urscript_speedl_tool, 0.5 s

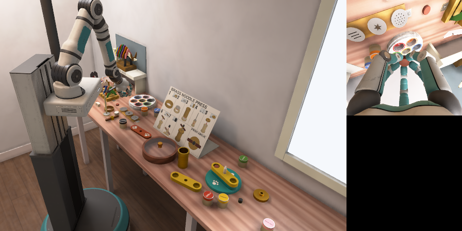R -293 846 1672, 25 83 50, 37 -56 74, 22, tips 0 -18 147, 18 -5 146, 11 16 146, -12 15 147, -18 -6 146. Base. Camera 1004, 2 52 85, 100 -4 0

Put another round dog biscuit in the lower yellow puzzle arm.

speedl(in_tool([-0.006, -0.001, -0.001, 0.00, 0.01, 0.01]), a=5)
rq_move(244)
set_thumb([0.000, 0.000, 0.000])
set_index([0.000, 0.000, 0.000])
set_middle([0.000, 0.000, 0.000])
set_ring([0.003, 0.001, -0.002])
set_little([0.000, 0.000, 0.000])
set_base([0.166, -0.157, 0.000])
